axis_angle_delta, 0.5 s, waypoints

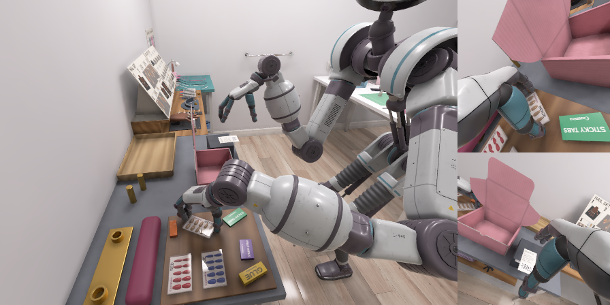R 612 -63 982, 5 11 -99, 99 10 6, 119, tips 21 -14 152, 30 130 154, 6 130 155. L 761 364 829, 3 -1 -100, -85 53 -3, 91, tips 21 -1 153, 30 -114 155, 6 -112 155. Base. Camera 696 833 1375, -4 -84 -54, -100 4 0

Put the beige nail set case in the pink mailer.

right position: 0.0 0.0 0.0; thumb: 0.0 0.0 0.0; middle: 0.0 0.0 0.0
left position: -4.7 0.5 4.3; rotation: -0.14 -0.05 -0.99 3.7; gripper: 7.6; thumb: 0.1 -1.2 0.1; index: 0.0 0.8 0.1; middle: 0.0 0.3 0.0
base: 0.0 0.0 0.0
